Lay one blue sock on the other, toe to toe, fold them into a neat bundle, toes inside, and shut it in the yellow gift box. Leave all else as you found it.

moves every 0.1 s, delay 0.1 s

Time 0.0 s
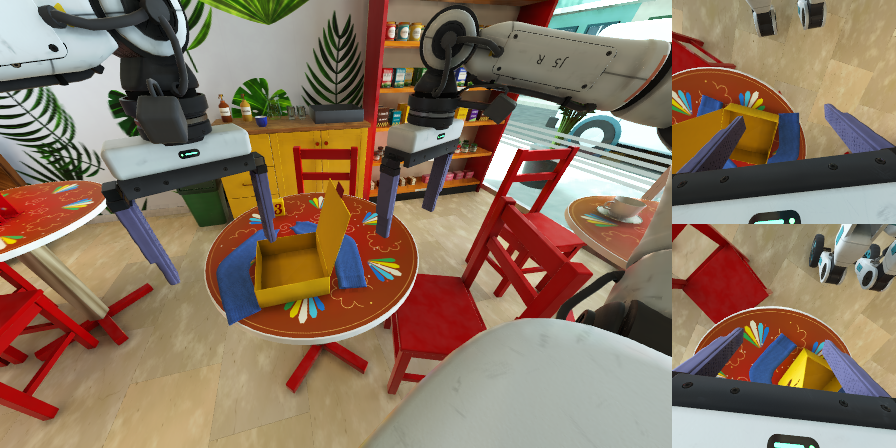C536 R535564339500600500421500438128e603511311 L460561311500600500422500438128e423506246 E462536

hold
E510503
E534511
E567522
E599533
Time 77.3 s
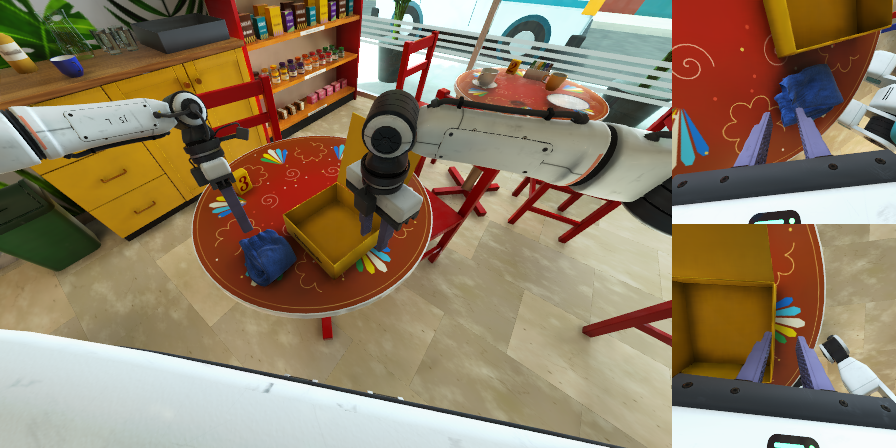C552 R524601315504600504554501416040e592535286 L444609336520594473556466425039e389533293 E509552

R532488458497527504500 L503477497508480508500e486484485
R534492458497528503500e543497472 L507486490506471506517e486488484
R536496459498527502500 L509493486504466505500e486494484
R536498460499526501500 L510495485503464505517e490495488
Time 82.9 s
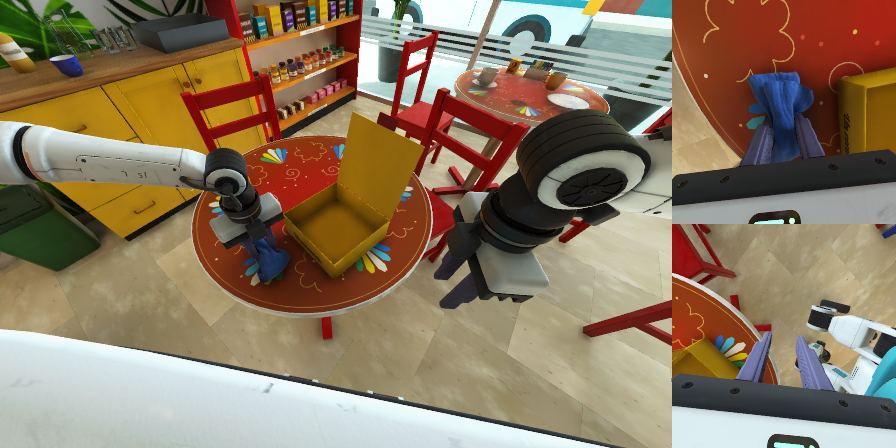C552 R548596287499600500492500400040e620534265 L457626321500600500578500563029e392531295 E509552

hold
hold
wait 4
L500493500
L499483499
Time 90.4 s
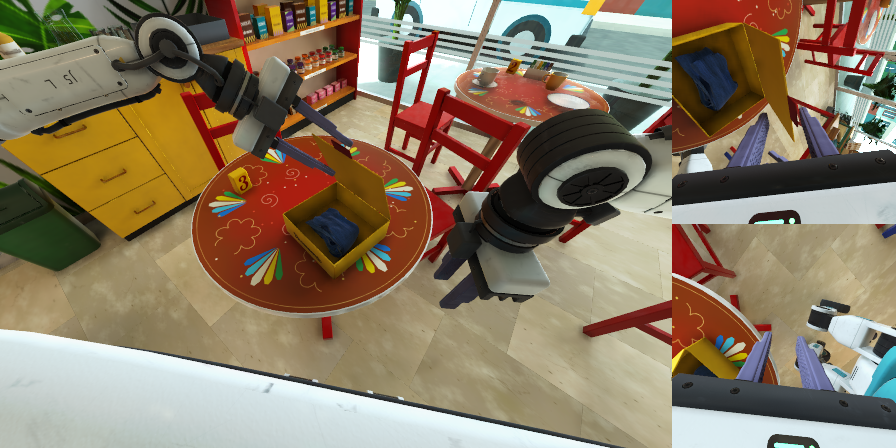C552 R548596287499600500492500400040e620534265 L502566338575564514552429547050e389531292 E509552

L476534478503501497500
L478537481503500497500
L480539483503500496500
L482540486503500496500
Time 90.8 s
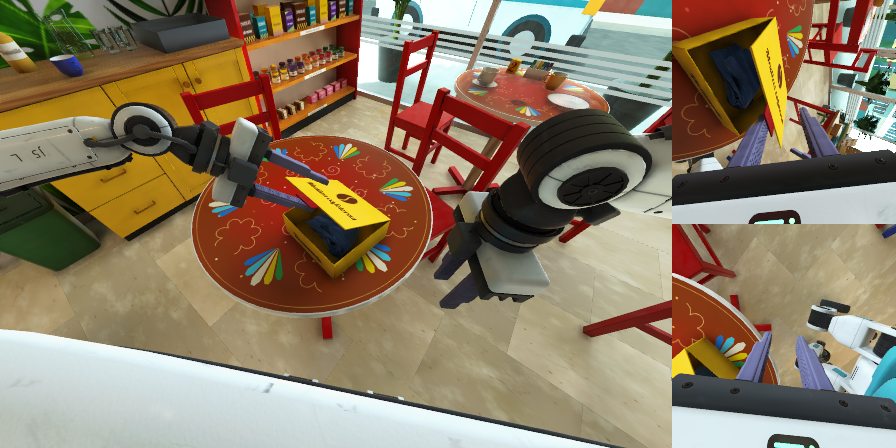C552 R548596287499600500492500400040e620534265 L491584328579558517547423542050e375539275 E509552

L485539489502500497500
L489537492502501498500
L491532495502501498500
L494523497502500498500
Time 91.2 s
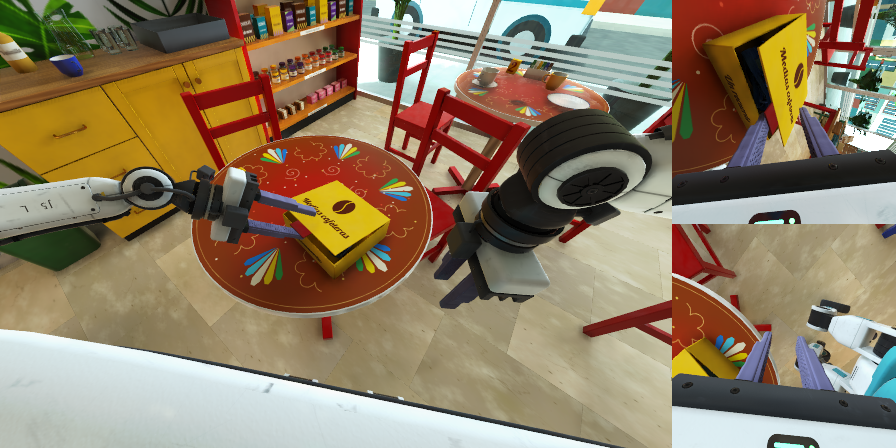C552 R548596287499600500492500400040e620534265 L486598325582554519545420539050e372543269 E509552

L497515498
L499509499
L499505500500500500500
L499503500
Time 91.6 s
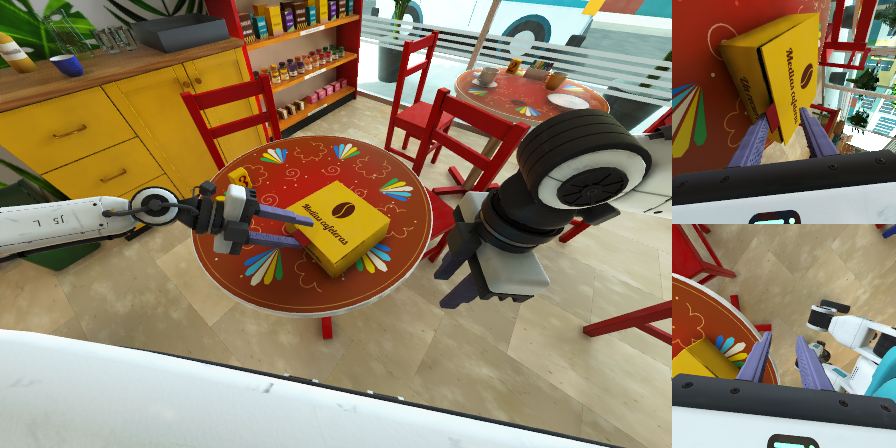C552 R548596287499600500492500400040e620534265 L484604324583553520543418538050e371545268 E509552

L500502500
L500502500
L500502500
L500502500501500499500
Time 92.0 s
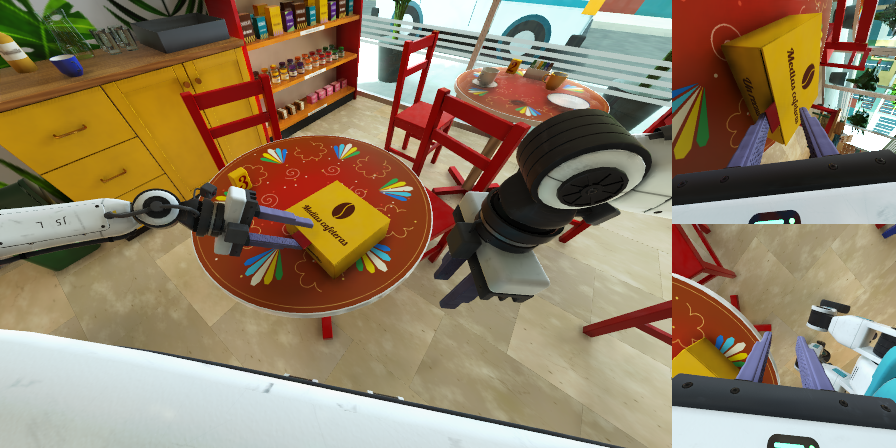C552 R548596287499600500492500400040e620534265 L484605324583553520543418538050e371545268 E509552

L500502500
L500502500500500500500
L500502500
hold
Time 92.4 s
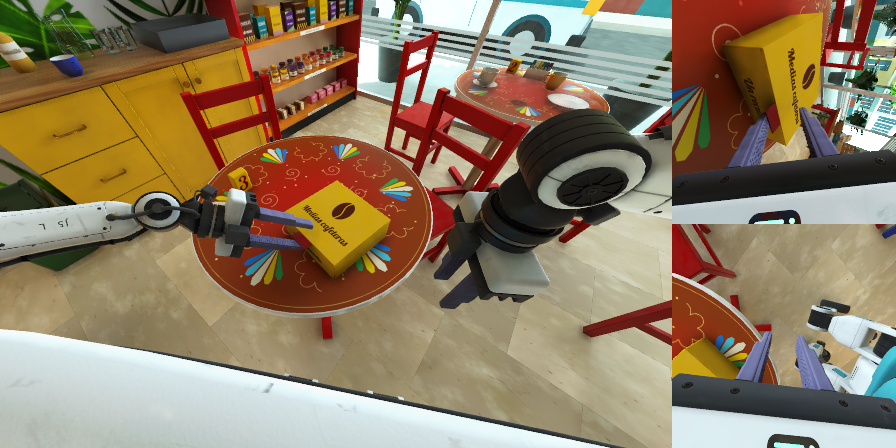C552 R548596287499600500493500400040e620534265 L484606324583552520542418538050e371546268 E509552

L500501500
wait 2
L495497499500500500503
L488493497500500500512
L478487494499500501500
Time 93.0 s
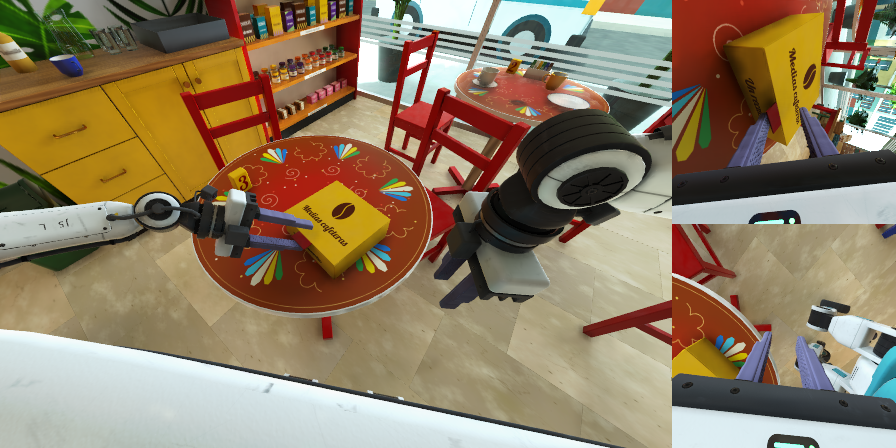C552 R548596287499600500493500400040e620534265 L483605324583552520543418538052e370545266 E509552

L471482492498500502526
L466475493496500505500
L465472493493500508517
L472476495492500508500
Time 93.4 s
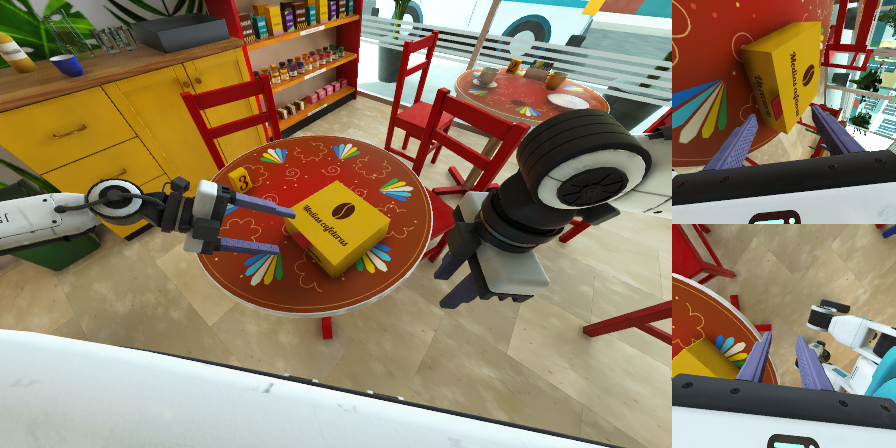C552 R548596287499600500493500400040e620534265 L470596321580558518547422542097e366537254 E509552

L481484497494501506500
L490492499497501503500
L497497500499500501500
hold
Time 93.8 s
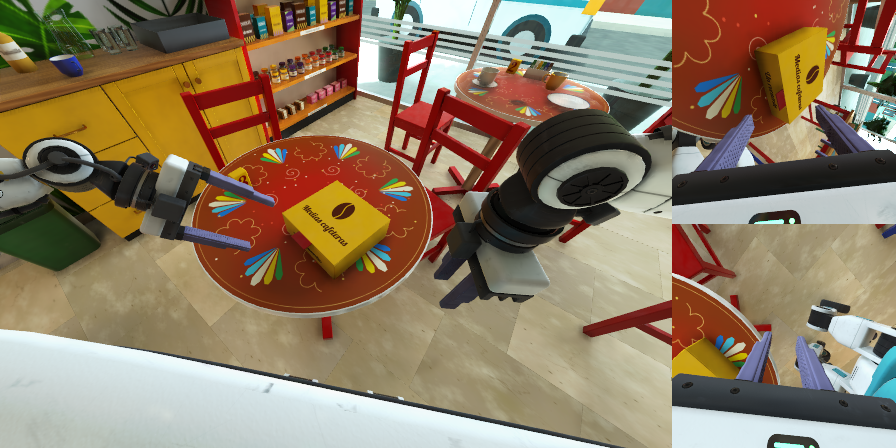C552 R548596287499600500492500400040e620534265 L462590319575564513552429547100e365536252 E509552

hold
hold
hold
hold
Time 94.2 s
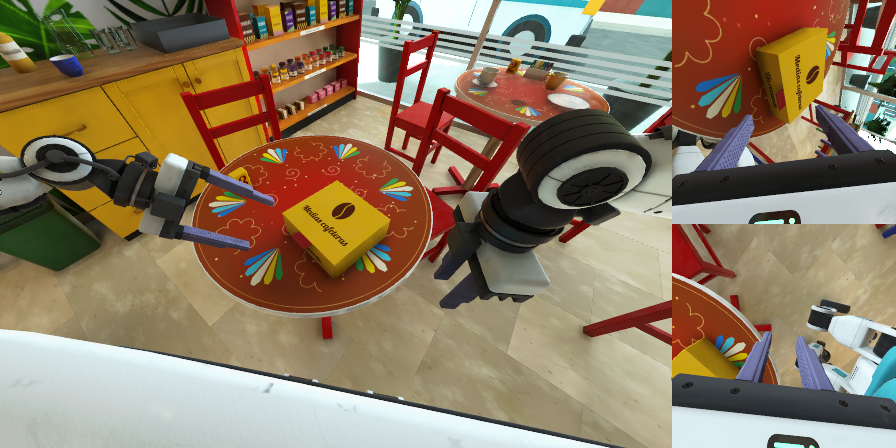C552 R548596287499600500492500400040e620534265 L463590319575565513552429547100e365536252 E509552

hold
hold
hold
hold
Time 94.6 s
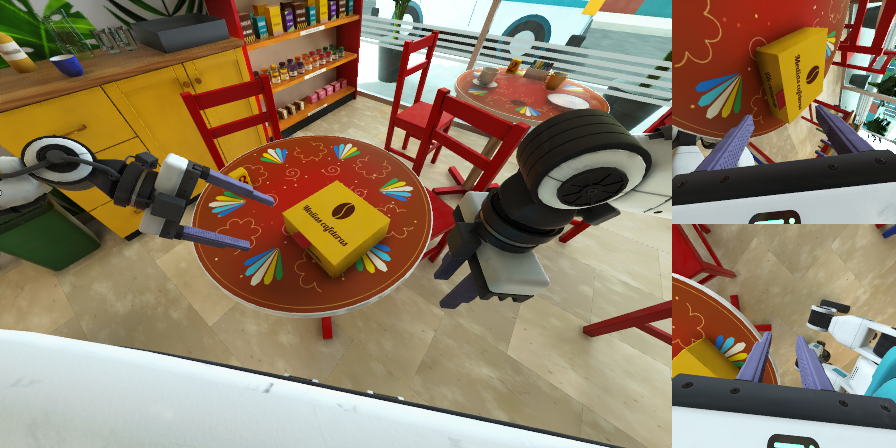C552 R548596287499600500492500400040e620534265 L463590319575565513552429547100e365536252 E509552

done
